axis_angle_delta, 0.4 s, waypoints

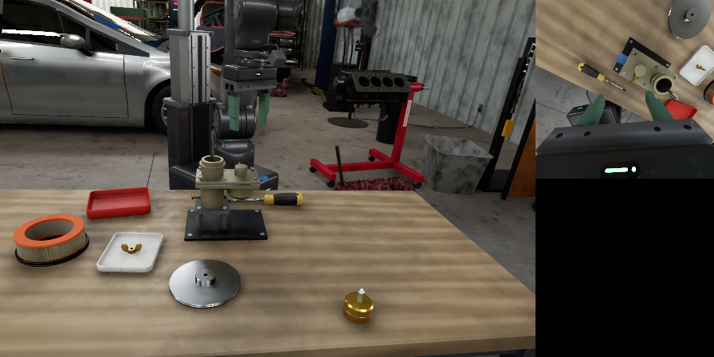R 338 -247 236, 0 1 -100, -15 -99 -1, 70. Base. Camera 862 -846 439, -56 73 -39, 77 63 7

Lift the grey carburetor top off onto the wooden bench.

position: -1.9 -7.9 1.4; rotation: -0.01 0.01 -1.00 32.9
base: 0.0 0.0 0.0
